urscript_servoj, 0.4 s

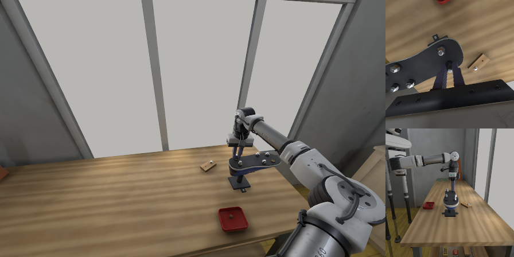R joints 50 99 -83 84 -82 98 -157, 807 -80 184, 0 -1 -100, -20 98 -1, 15. Torso joints 610. Base. Camera 258 21 628, 85 20 -49, 23 -97 0
servoj([0.8811, 1.7331, -1.4499, 1.4627, -1.4275, 1.7075, -2.7391])
rq_move(221)
set_torso([0.610])
set_base([0.000, 0.000, 0.0000])

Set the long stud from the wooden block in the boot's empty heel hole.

servoj([0.8781, 1.7277, -1.4586, 1.4592, -1.4303, 1.7036, -2.7145])
rq_move(235)
